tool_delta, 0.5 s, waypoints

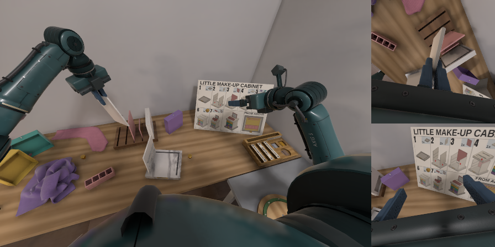R 237 285 430, -28 56 78, 94 1 34, 110. L -326 279 419, -3 99 14, 53 -11 84, 6. Base. Head -15 44. Camera 586, 0 69 72, 100 0 0

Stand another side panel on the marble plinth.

R500500500 L441486432511487421495 B500500500 E501500
